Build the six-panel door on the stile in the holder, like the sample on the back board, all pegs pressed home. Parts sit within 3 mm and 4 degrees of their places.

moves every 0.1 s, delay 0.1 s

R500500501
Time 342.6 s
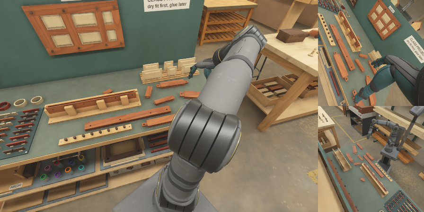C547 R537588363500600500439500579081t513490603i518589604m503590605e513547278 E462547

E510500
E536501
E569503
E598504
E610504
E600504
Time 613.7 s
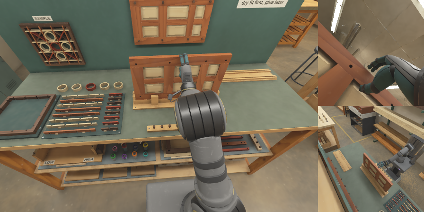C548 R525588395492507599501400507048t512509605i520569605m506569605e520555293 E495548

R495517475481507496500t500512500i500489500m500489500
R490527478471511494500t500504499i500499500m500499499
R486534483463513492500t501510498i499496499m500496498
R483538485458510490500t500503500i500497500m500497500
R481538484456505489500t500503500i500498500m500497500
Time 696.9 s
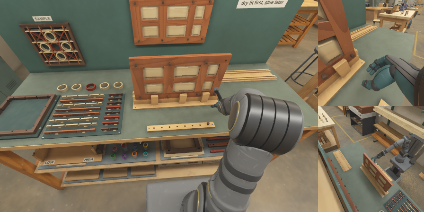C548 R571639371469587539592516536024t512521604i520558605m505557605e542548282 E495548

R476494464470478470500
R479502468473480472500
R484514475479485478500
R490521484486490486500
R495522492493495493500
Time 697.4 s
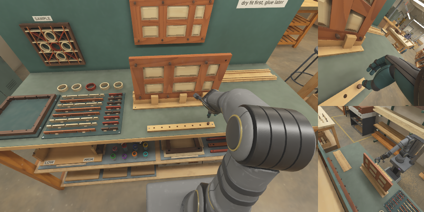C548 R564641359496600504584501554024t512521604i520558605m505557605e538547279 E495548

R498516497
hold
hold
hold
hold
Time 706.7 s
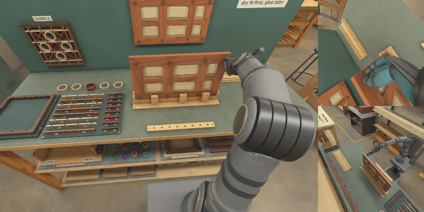C548 R579590400493501600529596501011t512527604i520551605m506550605e544548281 E495548

R502500479m500508500
R502500480
R501500484i500502500
R501500491
hold
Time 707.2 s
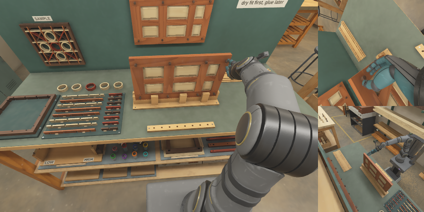C548 R579590393494501600529596501024t512521604i520557605m506558605e542547276 E495548

hold
hold
hold
hold
Rt507503501i501506501m500501501
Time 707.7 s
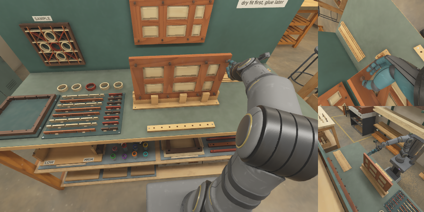C548 R579590393493501600529596501024t512521604i520557605m506558605e542546276 E495548

Rt527515497i501520500m500514503
Rt541531486i502542492m500534502
Rt536545471i501549482m499557489
R500500500t513550463i501541477m498553480
Rt494539470i500521485m498536478
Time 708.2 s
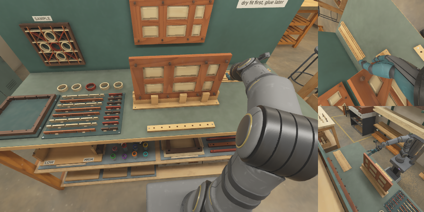C548 R579590393493501600529596501035t560565579i522610591m505613599e542546276 E495548

Rt491521483i500509492m499513488
Rt491508494i498497503m499501499
Rt496494505i494476518m499473515
Rt493481511i492449524m499435512
Rt485468510i495433515m501418480
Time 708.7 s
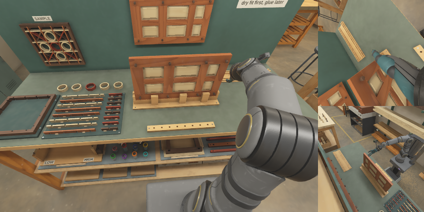C548 R579590393493501600529596501005t546579570i516595601m503596604e542546275 E495548

Rt475462500i498446504m502441463
Rt478470495m502475467
Rt485481495m501495486
Rt494493497i500496499m500498494
Rt497498499i500499500m500500495
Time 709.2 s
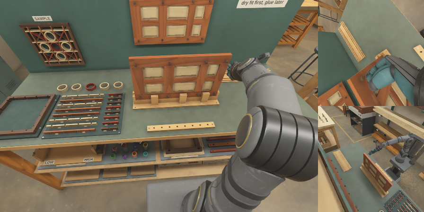C548 R579590393493501600529596501000t520539569i514542605m505536565e542546275 E495548

R500500500499500503500t499499499i500498500
R499500498497501508500t499499499
R499500496495501514500t499499499
R500500494493502518500t498499499
R500499498493502519500
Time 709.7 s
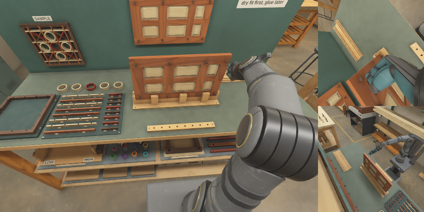C548 R579590391494504600518598497000t518538568i514540605m505537562e542547276 E495548

R500499505494502518500
R499499511496501513500
R499500514
R498500514
R498500514
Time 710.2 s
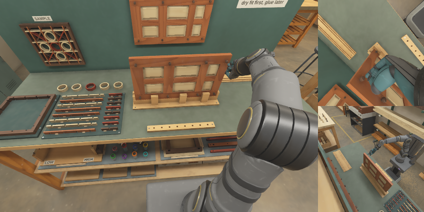C548 R579590395495509599501600491000t517537567i514540605m505537562e545548280 E495548

R499499515
R499500516
R499499516i500499500
R498500516
R498499516i500499500e506505511
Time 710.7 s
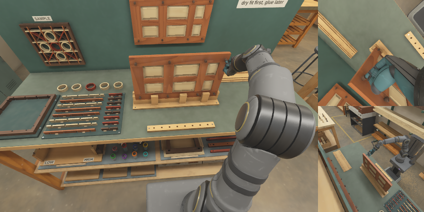C548 R578590400495509599501600491000t517537567i514540605m505537562e546550285 E495548

R497499518500500500500i500501500e507505511
R496499518
hold
R497499512i500500501
R500502502
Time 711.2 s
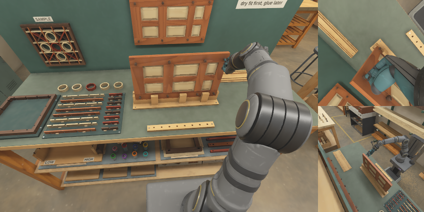C548 R576589405495510599501599490000t517537567i515537604m505537562e546550290 E495548

R501500494
R502500487i499503501
R501500479i499504502
R500499473500500501500i499502501
R486499476500501506500i500499500
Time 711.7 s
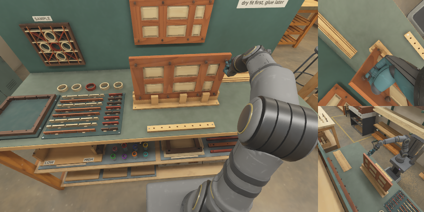C548 R578590396495509599501600491000t517537567i514542605m505537562e546548281 E495548

R467499484499501513500
R451499489498501519500
R445499490498500522500
R450500493498499521500
R459500499499498519500
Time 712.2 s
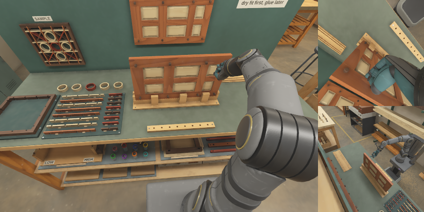C548 R560589390494509599476596489000t517537567i514540605m505537562e541546274 E495548

R473500506499499514500
R485501511
R493501514
R497500515
R499500515
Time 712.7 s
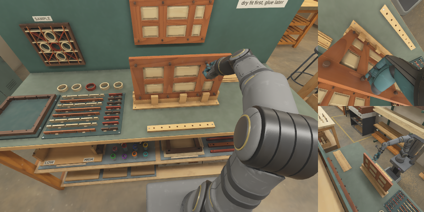C548 R555590394492510599467594488000t517537567i514540605m505537562e542547277 E495548

R499499515
R499500515
R499499516
R499500516
R499498518
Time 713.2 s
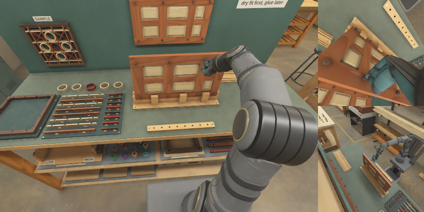C548 R554590399492510599467594488000t517537567i515539604m505537562e543548281 E495548

R499500517
Ri500503501
R499500510
R500500503
R501500495i499503501
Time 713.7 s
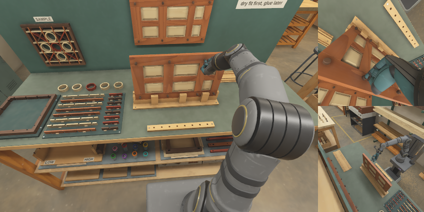C548 R552589403492510599467593488000t517537567i515539604m505537562e542548286 E495548

R502500488
R502500486
hold
Ri500499500
hold
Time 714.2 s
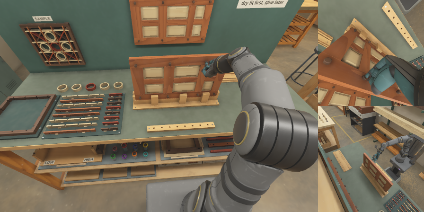C548 R554590395492509599467594489000t517537567i514541605m505537562e542547278 E495548

hold
hold
R501500492
R499500485499500502500
R488500482499500507500
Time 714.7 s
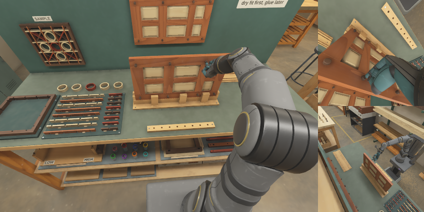C548 R554590393492510599466593488000t517537567i514540605m505537562e542547276 E495548

R475499486498500514500
R462499492498500519500
R454500496497500522500
R447501497497500522500
R443501496498500522500
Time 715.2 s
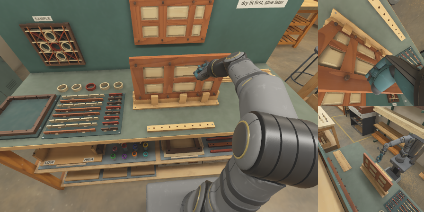C548 R541590390490510599446583486000t517537567i514540605m505537562e539546272 E495548

R442502494498499522500
R445501492498499523500
R452500491498499523500
R459499492499499523500
R468499498500500520500
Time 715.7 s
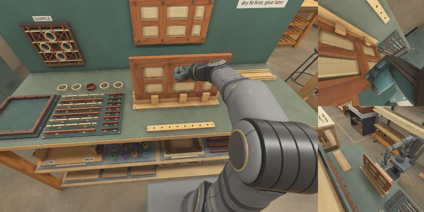C548 R520590387487509599423562484000t517537567i514540605m505537562e537545270 E495548

R475498505500500517500
R485499511500500511500
R492499513
R497499514
R499500514
